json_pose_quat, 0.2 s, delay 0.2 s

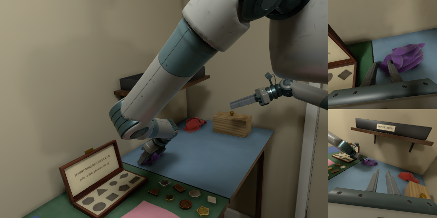R 575 -213 233, 66 67 -34, 71 -70 0, 25. L 702 237 24, 61 25 -75, 37 -93 0, 37. Base. Camera -258 605 589, 85 -44 -30, -48 -87 -8
{"right": {"position": [0.575, -0.213, 0.233], "rotation": [0.220, -0.756, -0.315, -0.530], "gripper": 0.025}, "left": {"position": [0.702, 0.237, 0.024], "rotation": [0.066, -0.919, -0.179, -0.346], "gripper": 0.037}, "base": [0.000, 0.000, 0.000]}

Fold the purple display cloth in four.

{"left": {"position": [0.701, 0.237, 0.018]}}
